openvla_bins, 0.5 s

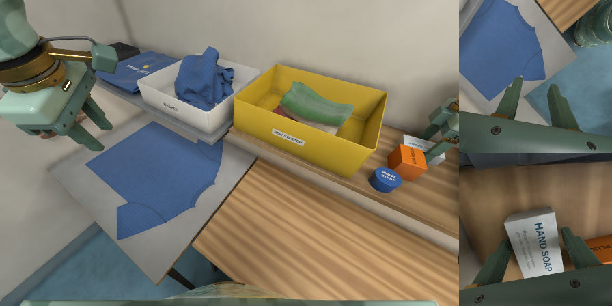R 538 -15 497, -1 67 75, -50 64 -58, 71. L -234 -34 324, -1 50 87, 0 87 -50, 36. Base. Head 0 48. Camera 826, 0 -67 -74

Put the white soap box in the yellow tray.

128 127 128 128 128 128 151 128 128 128 128 128 128 84 128 128 128 128 128
